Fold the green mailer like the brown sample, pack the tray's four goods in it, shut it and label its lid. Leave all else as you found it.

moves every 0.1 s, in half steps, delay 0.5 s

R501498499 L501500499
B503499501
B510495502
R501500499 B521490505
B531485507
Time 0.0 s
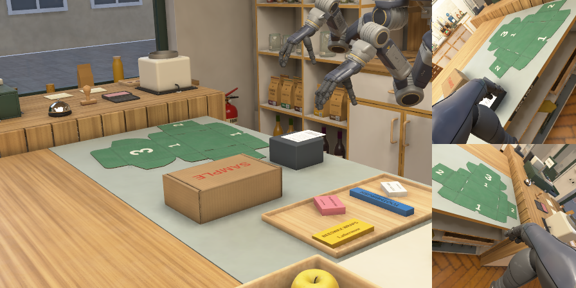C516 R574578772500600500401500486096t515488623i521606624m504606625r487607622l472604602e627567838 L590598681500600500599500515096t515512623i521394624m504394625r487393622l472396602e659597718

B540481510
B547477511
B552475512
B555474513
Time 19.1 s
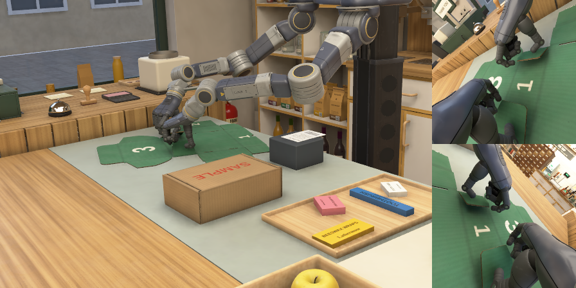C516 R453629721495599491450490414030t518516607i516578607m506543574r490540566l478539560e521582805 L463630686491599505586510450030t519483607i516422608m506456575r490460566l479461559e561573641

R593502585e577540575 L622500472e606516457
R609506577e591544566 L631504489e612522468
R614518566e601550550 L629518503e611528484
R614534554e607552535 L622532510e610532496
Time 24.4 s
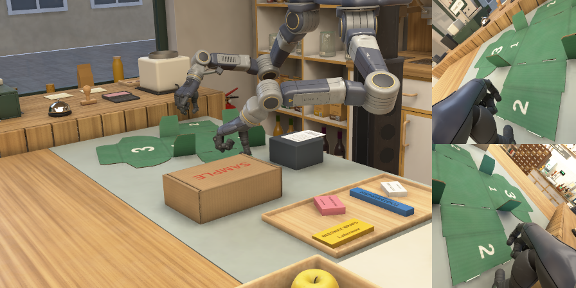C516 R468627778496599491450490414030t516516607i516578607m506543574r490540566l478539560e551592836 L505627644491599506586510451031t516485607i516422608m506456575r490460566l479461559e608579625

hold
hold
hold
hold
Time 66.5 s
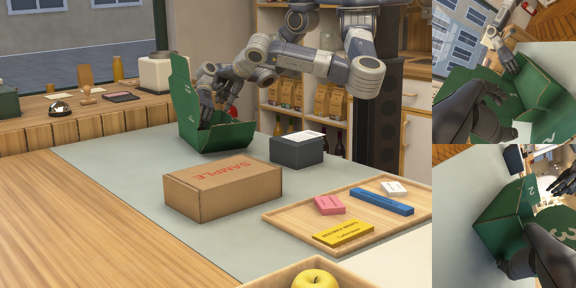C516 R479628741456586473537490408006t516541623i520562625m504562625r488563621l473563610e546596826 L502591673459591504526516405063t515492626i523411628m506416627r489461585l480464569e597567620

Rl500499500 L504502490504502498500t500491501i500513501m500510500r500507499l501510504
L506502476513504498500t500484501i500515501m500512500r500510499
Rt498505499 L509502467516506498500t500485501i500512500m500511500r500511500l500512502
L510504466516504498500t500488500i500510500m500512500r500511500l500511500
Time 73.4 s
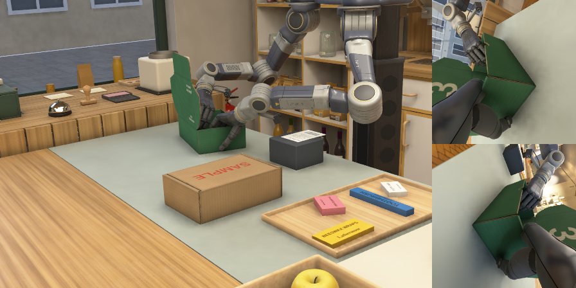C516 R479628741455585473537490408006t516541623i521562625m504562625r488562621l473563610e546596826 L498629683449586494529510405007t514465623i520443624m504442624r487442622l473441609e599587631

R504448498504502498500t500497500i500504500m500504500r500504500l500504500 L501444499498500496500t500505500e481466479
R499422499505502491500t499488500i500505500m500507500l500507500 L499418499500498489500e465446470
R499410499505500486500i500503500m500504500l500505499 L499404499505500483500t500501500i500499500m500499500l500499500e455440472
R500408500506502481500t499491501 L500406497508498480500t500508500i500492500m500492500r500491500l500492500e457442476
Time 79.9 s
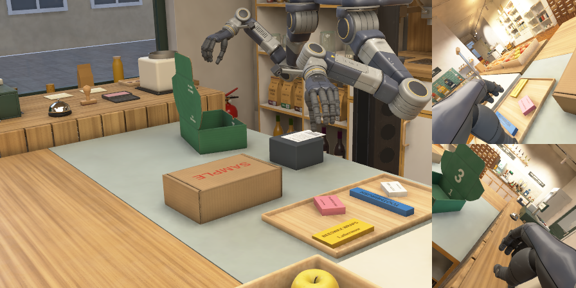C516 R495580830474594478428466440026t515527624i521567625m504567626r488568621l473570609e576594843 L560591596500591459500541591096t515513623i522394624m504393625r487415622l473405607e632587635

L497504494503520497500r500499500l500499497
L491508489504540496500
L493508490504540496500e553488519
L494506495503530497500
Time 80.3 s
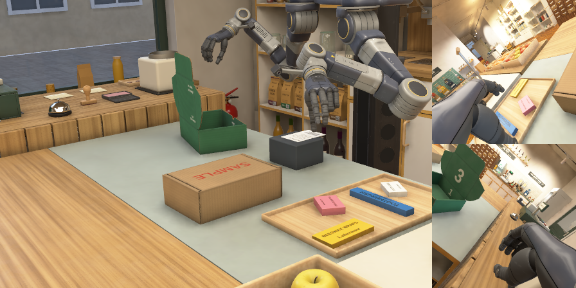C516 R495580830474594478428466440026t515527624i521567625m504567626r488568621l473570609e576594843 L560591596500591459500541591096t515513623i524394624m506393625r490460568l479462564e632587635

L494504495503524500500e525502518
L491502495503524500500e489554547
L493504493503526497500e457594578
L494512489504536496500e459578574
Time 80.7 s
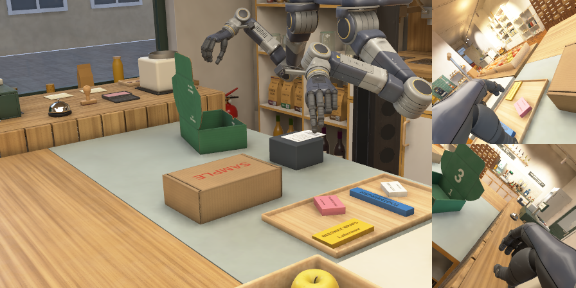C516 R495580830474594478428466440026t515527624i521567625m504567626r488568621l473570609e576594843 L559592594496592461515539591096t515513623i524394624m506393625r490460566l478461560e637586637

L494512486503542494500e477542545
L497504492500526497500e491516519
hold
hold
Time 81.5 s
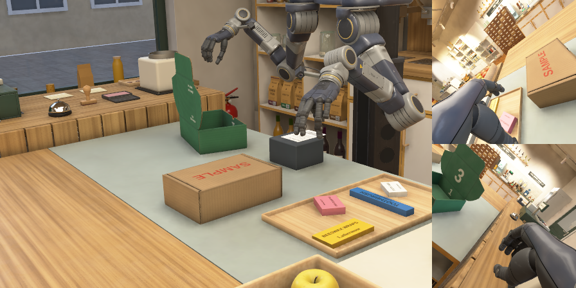C516 R495580830474594478428466440026t515527624i521567625m504567626r488568621l473570609e576594843 L555595591485594470555533576096t515513623i524394624m506393625r490460566l478461560e635600653

hold
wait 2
B494499507
B482497523
B469494541
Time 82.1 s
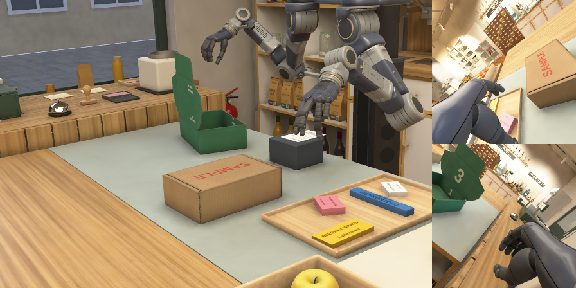C516 R495580830474594478428466440026t515527624i521567625m504567626r488568621l473570609e576594842 L555595591485594470555533576096t515513623i524394624m506393625r490460566l478461560e635601654

B460493552
B458492553
B464494545
B477496529
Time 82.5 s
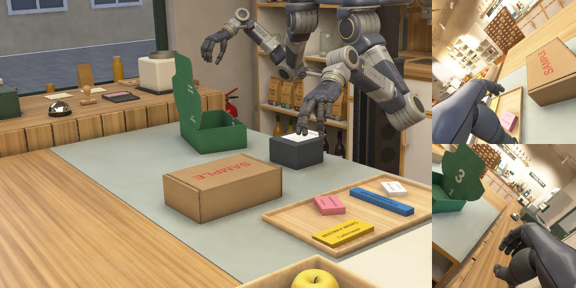C516 R495580829475594478429466438026t515527624i521567625m504567626r488568621l473570609e577594843 L558595591486594470554533577096t515513623i524394624m506393625r490460566l478461560e637601654

B492498511
hold
hold
hold
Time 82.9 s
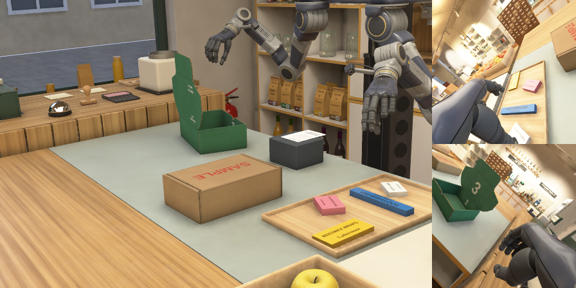C516 R501579818477594474439465428026t515527624i521567625m504567626r488568621l473570609e578594843 L600594593490594468541534585096t515513623i524394624m506393625r490460566l478461560e664601666

hold
hold
hold
hold
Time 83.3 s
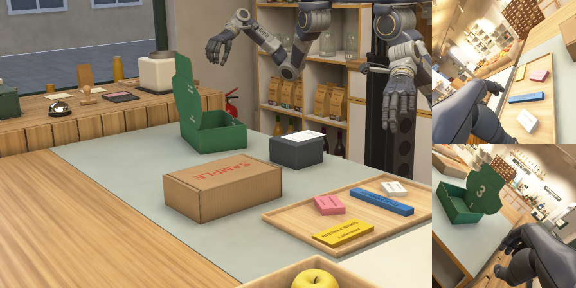C516 R500580816479594473441466426026t515527624i521567625m504567626r488568621l473570609e578594844 L606595594491594467539533586096t515513623i524394624m506393625r490460566l478461560e673601671

hold
hold
L490500496504530498500t500494501i500510501m500506500e504494493
L477502492507560496500t500488501i500516501m500513500e501488479
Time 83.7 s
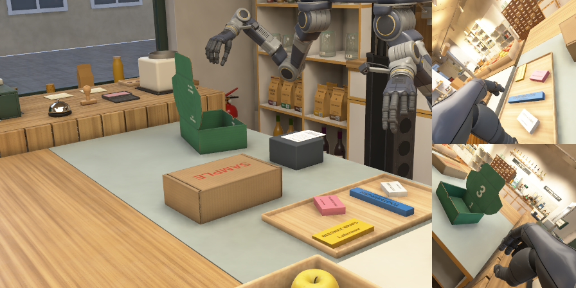C516 R501580816479594473442466426026t515527624i521567625m504567626r488568621l473570609e578594844 L607595594491594467539534586096t515513623i524394624m506393625r490460566l478461560e673601671

L476502488507568496500t500487501i500515501e490490469
L480502487507564496500t500488501i500506500m500512500e478490463
L483504486506560497500i500505500m500505500e473488458
L485506486506556497500m500505500e470486456
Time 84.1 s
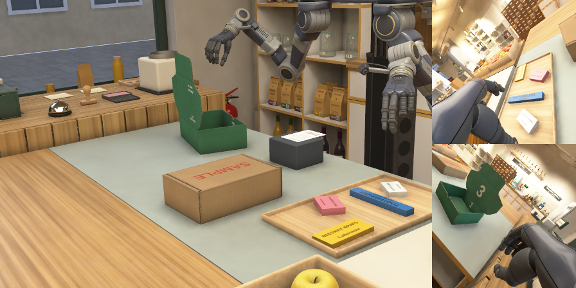C516 R501580816479594473442466426026t515527624i521567625m504567626r488568621l473570609e578594844 L606595594491594468542533585096t515513623i524395624m506393625r490460566l478461560e673601671

L488508486506550497500t500499498m500504500e474480454
L491510486503544497500t500502500i500503500r500500499e484472455
L497510483503540497500t501488500i499508500m500510499r500500497l501500498
L499512483503534497500t500499500i500501500m500501500r500500499l501500500
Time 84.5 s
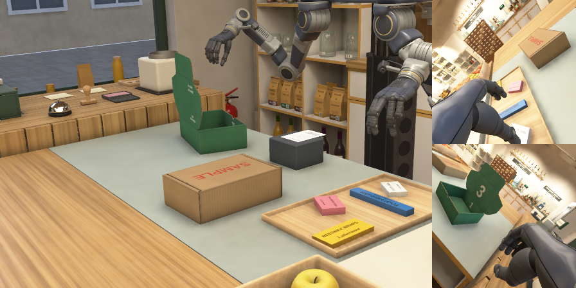C516 R501580816479594473442466426026t515527624i521567625m504567626r488568621l473570609e578594844 L600596591482596481578526556073t515497627i524410625m506408625r490460566l478461560e671598664

L499514483503528497500t501488499i500505500m500505499r500500499l500500499
L499516483503522497500t500503499i500495500m500496500r500500502l500500501
L501516482503516497500m500498500r500500501
L504520481500510497500
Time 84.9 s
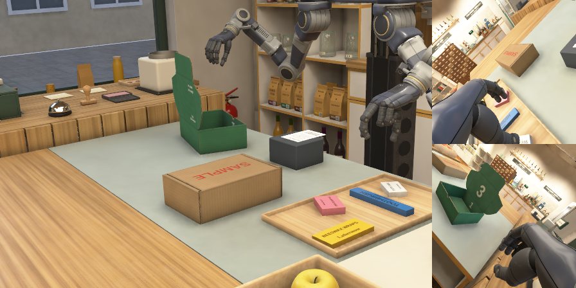C516 R501580816479594473442466426026t515527624i521567625m504567626r488568621l473570609e578594844 L598598588479597492594522525068t515496625i524415625m506413625r490460566l478461560e666594655

L511526480500504497500
L516534477
L527550471499498499500
L534558469499496499500
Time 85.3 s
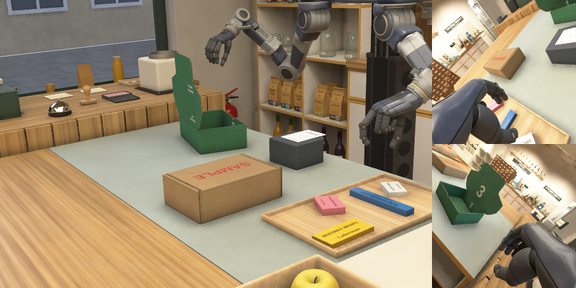C516 R501580816479594473442466426026t515527624i521567625m504567626r488568621l473570609e578594844 L597601584480598499598520506058t515489624i523417625m506416624r490460566l479461559e664587647

L526538481
hold
L501500501
L500498503
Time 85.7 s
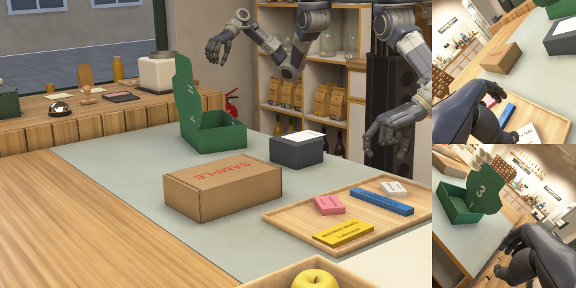C516 R501580816479594473442466426026t515527624i521567625m504567626r488568621l473570609e578594844 L600608579482598500598518503064t515493624i523414625m506414625r490460566l479461559e662585644

hold
hold
L500524503501504484500t500499500i500502500m500501500
L500550506501506473500e493488488
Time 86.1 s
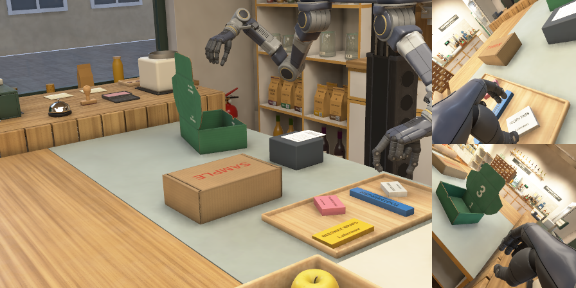C516 R501580815479594473442466426026t515527624i521567625m504567626r488568621l473570609e578594844 L604615575482598499598518504064t515493624i523414625m506414625r490460566l479461559e662585644

L499558504501504476500
L500554503499502483500
L500532503
hold
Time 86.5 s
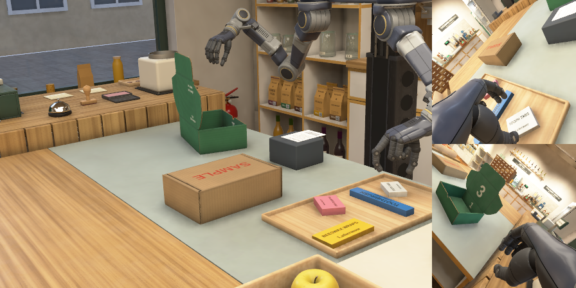C516 R501580816479594473442466426026t515527624i521567625m504567626r488568621l473570609e578594844 L604616576484599499599516504064t515493624i523414625m506414625r490460566l479461559e662585644

L503500500
Lt500495500i500504500m500504500
Lt500487500i500512500m500512500
hold
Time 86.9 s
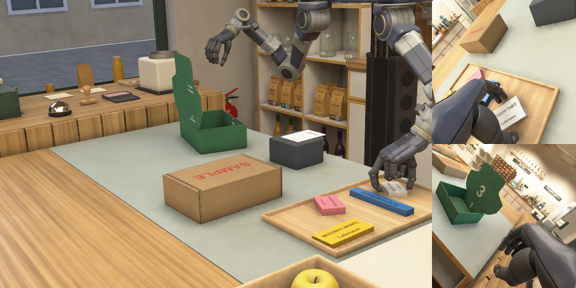C516 R501580815479594473442466426026t515527624i521567625m504567626r488568621l473570609e578594844 L604628576500600500600500501062t515492624i523415625m506415625r490460566l479461559e659584643

Lt500497500i500504500m500504500
Lt500496500i500501500m500501500r500500499
Lt500491499i500502500m500502500r500500497l500500497
Lt501489498i500504499m500504499
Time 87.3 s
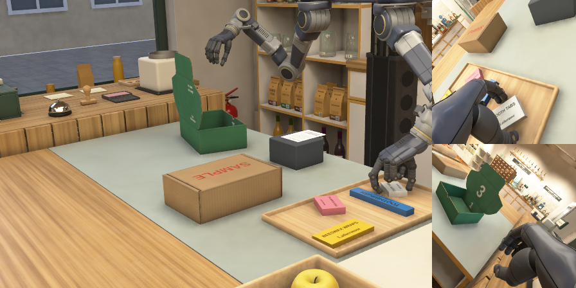C516 R501580816479594473442466426026t515527624i521567625m504567626r488568621l473570609e578594844 L604628576500600500600500501058t515490624i523417625m506417625r490460566l479461559e659585643

Lr500500497l501500497
Lt501489499i500507499m500506499r500500497l501499498
Lt500490499l501499498
Lm500506499r500500497l500500498
L501494501500500503500r500500497l500500498
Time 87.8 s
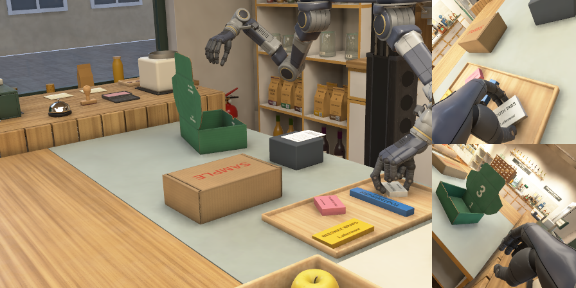C516 R501580816479594473442466426026t515527624i521567625m504567626r488568621l473570609e578594844 L604628576500600500600500501043t515482624i523424625m506425625r490460565l479461559e659584643

L504460501499500518500
L504420504500500533500t501489498r500499497l500499498
L491396519499502527500
L469392536500504514500e513492498
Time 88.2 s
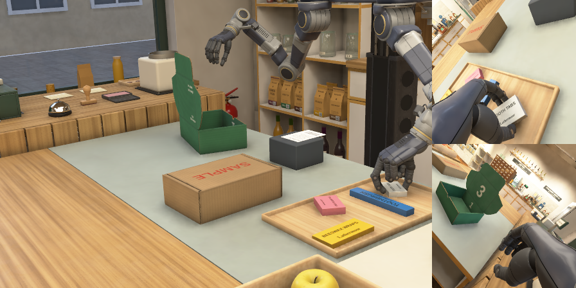C516 R501580816479594473442466426026t515527624i521567625m504567626r488568621l473570609e578594844 L604628576500600500600500501040t515481624i524425625m506425625r490460561l479460555e659584643

L449424554r499499499l500499499
L439462566502504504500
L427482575502506504500
L422488580502506504500r500499499l500500499
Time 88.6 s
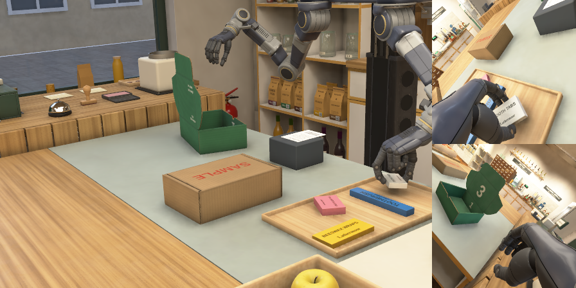C516 R501580815479594473442466426026t515527624i521567625m504567626r488568621l473570609e578594844 L604620576487599500599513501040t515481624i524426625m506425625r490460558l479460553e661585644

L415490588502506507500e479528519
L411492592502508507500e478524518
L411494595500508506500e472524515
L410496594500506506500e468522514
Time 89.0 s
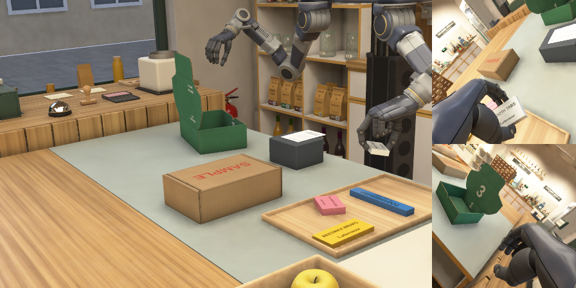C516 R501580816479594473442466426026t515527624i521567625m504567626r488568621l473570609e578594844 L594603587481598500598519498040t515481624i524426625m506425625r490458557l478458552e662587646

L411496592502506504500
L412498591502506504500
L411500586500504506500
L408500584502504507500e455504499
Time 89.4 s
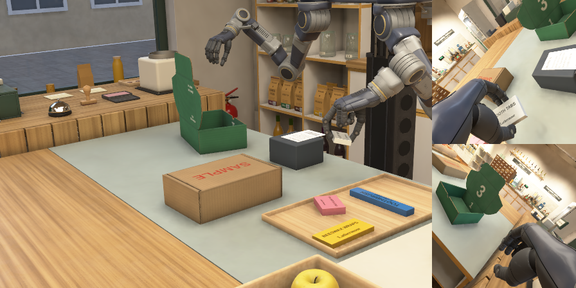C516 R501580816479594473442466426026t515527624i521567625m504567626r488568621l473570609e578594844 L575601606477597502597523494040t515481624i524426625m506425625r490458556l478458551e657593650

L404498582502504507500e449496493
L401500580500504506500e442494492
L404502580500504506500e435492494
L407502582500502506500e433490498
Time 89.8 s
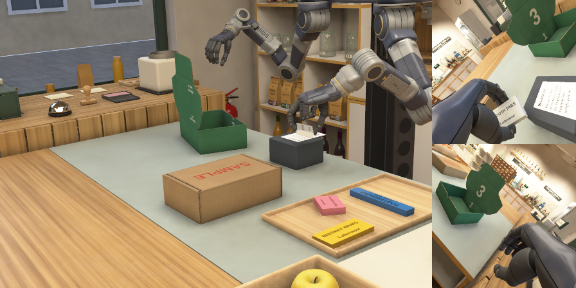C516 R501580816479594473442466426026t515527624i521567625m504567626r488568621l473570609e578594844 L554600626474597503596526489040t515481624i524426625m506425625r490458556l478458551e649597652

L414500584500502506500t502489498i499506499r500499500
L422500586499504504500
L437502591500506503500
L449504598499508501500
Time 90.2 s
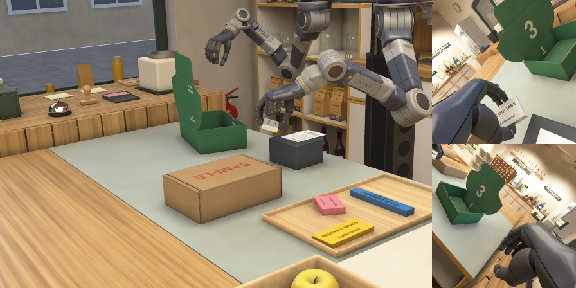C516 R501580816479594473442466426026t515527624i521567625m504567626r488568621l473570609e578594844 L532601644471595505595530486040t515481624i524426625m506425625r490458556l478458551e637597651

L461504603497510497500e442486512
L467508609497516492500e437476509
L471510616497520486500e426468515
L475512611495522482500
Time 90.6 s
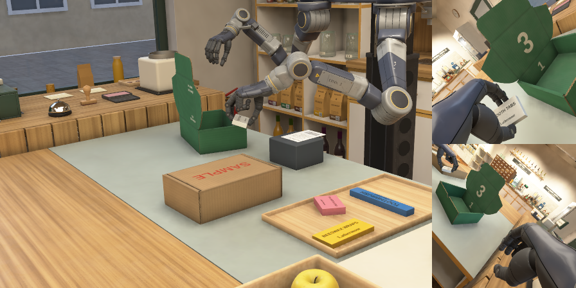C516 R500580816479594473442466426026t515527624i521567625m504567626r488568621l473570609e578594844 L512601663468595506593532484040t516481624i524426625m506426625r490457556l478458551e623594651

L488506568497514489500
L499500521
L504498498
hold
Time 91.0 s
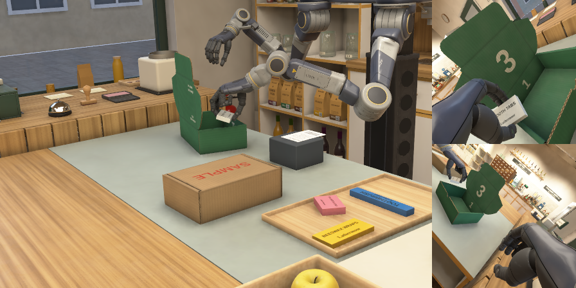C516 R501580816479594473442466426026t515527624i521567625m504567626r488568621l473570609e578594844 L502603686472596507592529475040t516481624i524426625m506426625r490457556l478458551e609591654

hold
hold
hold
L503498497
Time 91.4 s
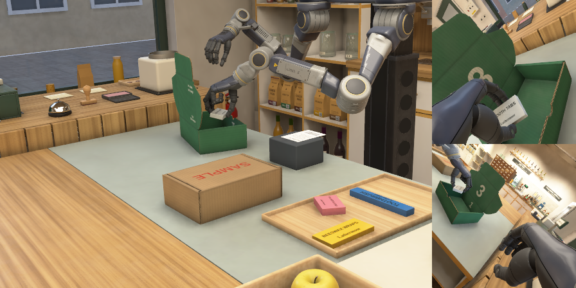C516 R500580816479594473441466426026t515527624i521567625m504567626r488568621l473570609e578594844 L499605702481598507591520465040t516481624i524426625m506426625r490457556l478458551e598586657

hold
hold
hold
hold
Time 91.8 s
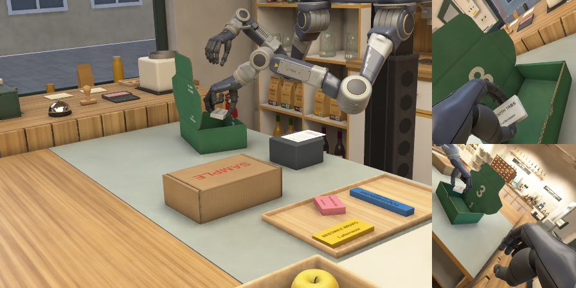C516 R500580816479594473442466426026t515527624i521567625m504567626r488568621l473570609e578594844 L499604702481598508591521465040t516481624i524426625m506426625r490457556l478458551e599586657

L496538499494494486500
L490578499491488472500t500489498
L490594502492490473500
L494588500492496482500
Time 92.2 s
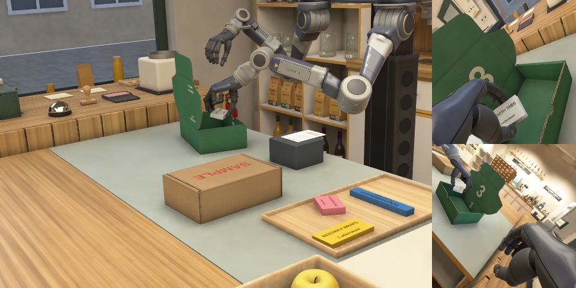C516 R501580816479594473442466426026t515527624i521567625m504567626r488568621l473570609e578594844 L499604702481598508591521465040t516481624i524426625m506426625r490457556l478458551e599586657

L501564499495500490500e492502512
L504538498t500492499i499504500m500504499
L503516497t500497500i500501500m500501500
L503504500t500501500i500499500m500499500
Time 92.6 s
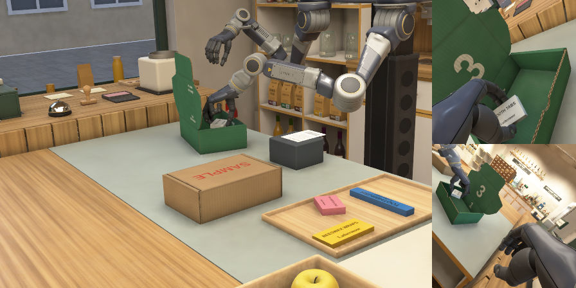C516 R501580816479594473442466426026t515527624i521567625m504567626r488568621l473570609e578594844 L497616701494600503595507469040t516481624i524426625m506426625r490457556l478458551e595585660

Lt500502500i500498500m500498500
Lt500503500i500497500m500496500
Lt500504500i500496500m500495500
Lt500505500i500494500m500495500r500502503l500501504
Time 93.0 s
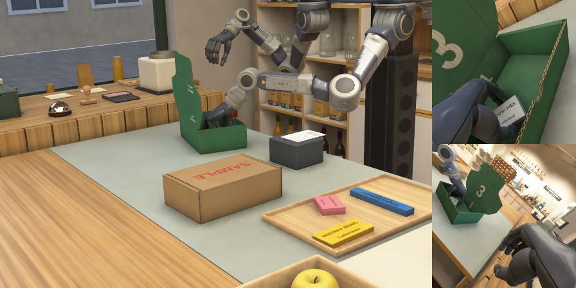C516 R501580816479594473442466426026t515527624i521567625m504567626r488568621l473570609e578594844 L497628701500600500595500470041t516481624i523425625m506426625r490457556l478458551e593586663

Li500496500r500503504l500501503
Lt500502500m500498500r500501505l501502506
Lm500498500r500501503l501501503
Li500501500l500500503
Lr500500502l500500502
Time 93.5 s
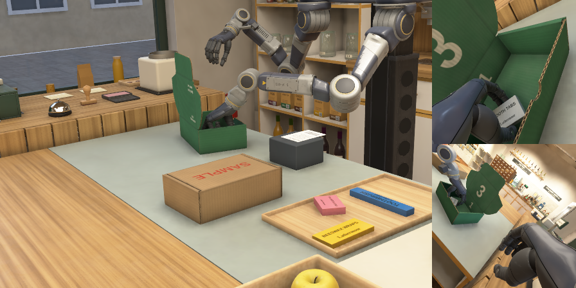C516 R500580816479594473442466426026t515527624i521567625m504567626r488568621l473570609e578594844 L497629701500600500595500470047t515484624i524422625m506422625r490457556l478458551e593586663

Lr500500502
Lm500501500
Lr500500502l501500501
L501490499r500500502
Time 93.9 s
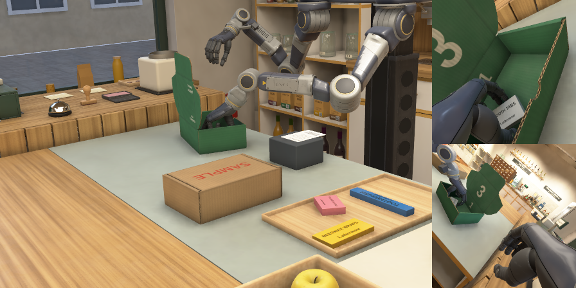C516 R500580816479594473442466426026t515527624i521567625m504567626r488568621l473570609e578594844 L497629701500600500595500470054t515488624i524419625m506419625r490459561l478460556e594586663

L504448498503500506500r500500502
L508404497505500515500t500504500i500495500m500496500r500500502l500501501
L522390485509506528500t500512500i500487500m500487500
L534400469513510539500t500512500i500487500e568524462
L535434434511496535500
L529468401509476522500
